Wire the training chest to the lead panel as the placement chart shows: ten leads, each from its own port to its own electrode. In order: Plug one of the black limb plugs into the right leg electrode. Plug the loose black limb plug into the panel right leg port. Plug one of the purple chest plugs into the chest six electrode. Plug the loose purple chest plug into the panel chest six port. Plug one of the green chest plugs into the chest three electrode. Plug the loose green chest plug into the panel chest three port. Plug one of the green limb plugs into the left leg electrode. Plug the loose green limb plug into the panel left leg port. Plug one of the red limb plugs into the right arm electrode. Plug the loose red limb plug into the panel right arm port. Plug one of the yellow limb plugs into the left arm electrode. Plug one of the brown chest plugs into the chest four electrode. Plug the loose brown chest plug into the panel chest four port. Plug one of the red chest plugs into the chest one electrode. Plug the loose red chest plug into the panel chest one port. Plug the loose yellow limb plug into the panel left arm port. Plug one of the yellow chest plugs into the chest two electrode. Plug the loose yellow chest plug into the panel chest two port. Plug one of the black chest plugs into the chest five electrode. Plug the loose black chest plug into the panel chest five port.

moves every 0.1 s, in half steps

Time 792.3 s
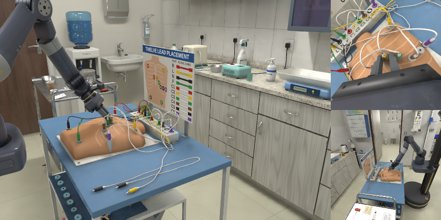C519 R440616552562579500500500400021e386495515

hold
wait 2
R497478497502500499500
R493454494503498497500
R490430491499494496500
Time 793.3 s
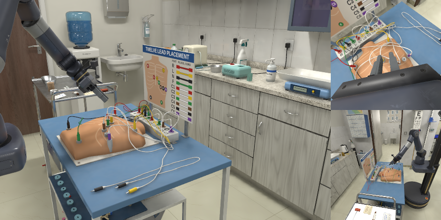C519 R438588545568573497511486402021e378480501

R519418430466494498500
R527440422464498504500
R529460421463502508500
R531476423464504512500
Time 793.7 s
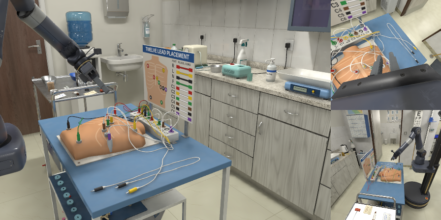C519 R443577530566573480513463408021e377473490

R531490429466506514500
R533500432467506517500
R532506434469506519500
R530512435470506524500
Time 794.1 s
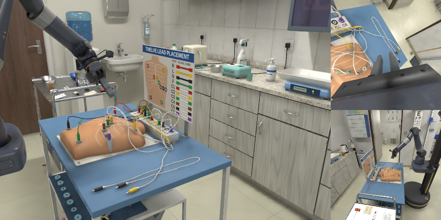C519 R450577515555573460516443419021e383475489

R529516439474508525500
R528518441477508527500
R528522443479508530500
R528524443480508530500
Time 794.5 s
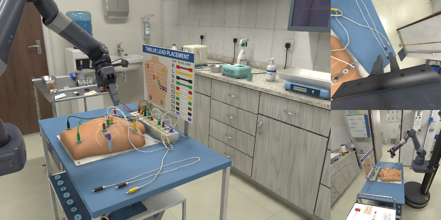C519 R457581501534574442526433431021e392479491

R527526445482508531500
R527528445484508531500
R527530447488508534500
R527534447492508535500
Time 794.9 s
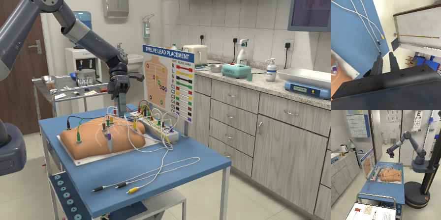C519 R463588490511573432539434436021e405487491

R525534448494506535500
R525536446498506536500
R525538448500508535500
R525542448502508535500
